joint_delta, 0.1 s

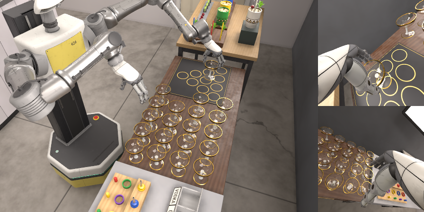R joints 97 46 -60 106 -108 97 -103, 561 -21 324, 0 0 -100, 100 0 0, 104, tips 9 -10 133, 25 112 135, 7 113 135, -11 113 131. L joints 85 92 -106 97 79 -31 39, 655 585 139, -1 -1 -100, -99 -11 1, 79, tips 11 -4 134, 26 -98 136, 6 -100 135, -11 -47 60. Torso joints 588. Base. Camera 1093 -597 1043, -40 57 -72, 82 57 0

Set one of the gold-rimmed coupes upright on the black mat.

R500500500500500500500500 L483482502407567508442485t500487500i499506500m500507499r500501500
